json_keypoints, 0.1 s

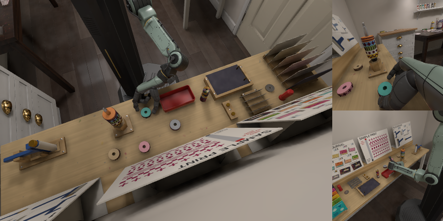R 174 -405 28, 3 -70 -72, -100 -5 0, 38, tips 19 17 149, 20 96 150, 8 52 89, -13 48 80. Base. Camera 359 -653 740, -12 34 -93, 97 22 -4
{"arm": {"points": [170.6, -321.7, 114.4, 203.2, -404.0, 28.4, 145.5, -406.7, 28.5], "thumb": [19.4, 17.2, 148.7], "index": [19.7, 96.0, 150.2], "middle": [8.2, 52.0, 89.4], "ring": [-13.5, 48.2, 79.5]}, "base": [0.0, 0.0, 0.000]}

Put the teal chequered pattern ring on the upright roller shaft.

{"arm": {"points": [170.8, -325.8, 105.4, 200.9, -408.1, 19.3, 148.5, -410.6, 19.4], "thumb": [19.4, 21.2, 148.8], "index": [19.7, 91.0, 150.2], "middle": [8.2, 52.0, 89.5], "ring": [-13.5, 48.2, 79.6]}}
